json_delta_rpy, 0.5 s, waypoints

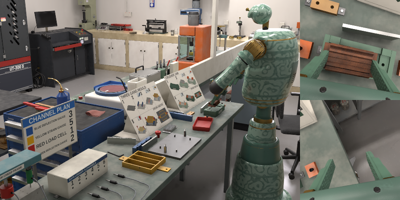R 326 -335 944, 42 -9 -90, -22 -98 0, 66. L 343 23 896, 41 1 -91, 2 -100 0, 86. Base. Camera -482 2400 1669, 47 -83 -29, -87 -49 -1

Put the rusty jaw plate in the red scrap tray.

{"right": {"position": {"x": -0.4, "y": 0.4, "z": 0.1}}, "left": {"position": {"x": -22.7, "y": 197.6, "z": 4.6}, "rotation": {"roll": 0.0, "pitch": 0.0, "yaw": 8.0}, "grip": 0.69}, "base": {"forward": 0.1, "left": 0.0, "turn_left": 0.0}}
